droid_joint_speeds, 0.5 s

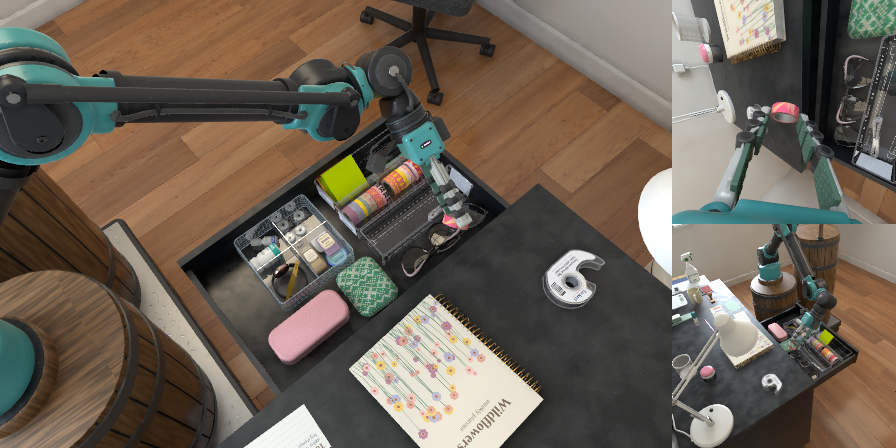R joints -81 49 124 -45 84 9, 510 717 193, 71 -1 -71, -68 27 -68, 40. Camera 792 329 1004, -42 24 -87, 62 78 -9

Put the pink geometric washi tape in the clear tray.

[-0.17, 0.07, -0.01, -0.01, 0.12, -1.33, 0.70]
